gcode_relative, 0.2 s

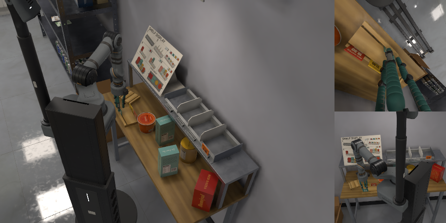R 482 32 77, -1 1 -100, -65 76 2, 36. Base. Camera -974 -605 1512, 72 15 -68, 24 -97 4

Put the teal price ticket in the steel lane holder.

G91 G1 X-0.5 Y-0.2 Z-16.7
